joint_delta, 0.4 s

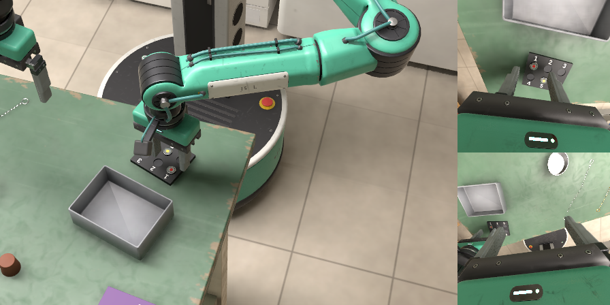R joints 94 8 -83 73 -88 98 -115, 644 36 252, 0 0 -100, 0 -100 0, 110. L joints 69 51 -80 108 75 -88 51, 549 258 54, 1 1 -100, -9 -100 -1, 52. Torso joints 615. Camera 1175 663 1128, -52 -24 -82, -43 90 1

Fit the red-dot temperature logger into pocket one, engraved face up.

L547507522517548453506551
